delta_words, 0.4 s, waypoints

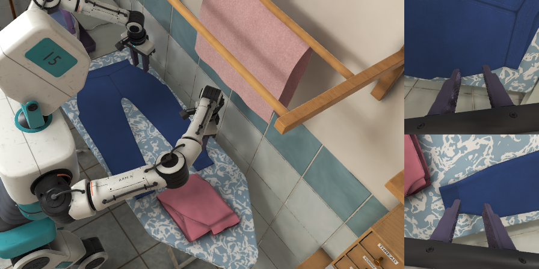R 175 1290 908, -1 100 -1, -23 0 97, 42. L -65 1297 1272, 10 99 14, -82 0 58, 42. Base. Camera 1361, 12 80 59, 99 -14 0

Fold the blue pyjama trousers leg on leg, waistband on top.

R right 19 down 37 away 21 cw 1 close 6 L right 21 down 32 away 17 tipaway 2 ccw 2 tipright 1 close 6 B499500500
